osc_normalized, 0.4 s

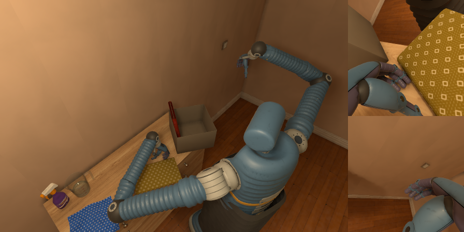R 568 -362 545, 0 0 -100, 94 -34 0, 116, tips 15 -27 139, 23 111 142, 6 111 142, -11 112 137. L 513 332 37, 6 34 -94, 14 93 34, 77, tips 15 4 142, 24 -88 142, 6 -87 142, -11 -87 138. Camera -313 597 1335, 64 -31 -71, -45 -89 -2

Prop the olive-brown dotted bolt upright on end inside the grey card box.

[-0.002, 0.003, 0.002, 0.000, 0.000, 0.000, -1.00, 0.000, 0.000, 0.000, 0.000, 0.000, 0.000, 0.000, 0.000, 0.000, 0.000, 0.000, 0.000, -0.141, 0.011, 0.119, 0.074, -0.012, 0.021, -0.31, 0.000, 0.000, 0.000, -0.004, 0.008, -0.004, 0.000, 0.000, 0.000, 0.000, 0.000, 0.000]
